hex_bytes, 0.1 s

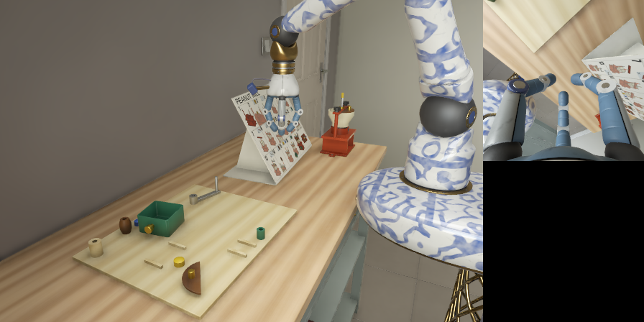R 107 264 953, 0 100 0, 15 0 99, 28, tips 0 -22 147, 19 11 147, -19 11 146. Base. Camera 475, -1 35 94, 100 2 0

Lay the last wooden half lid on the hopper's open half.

8137CF80380B7F97E3CBE800800800800800800800800800800800800
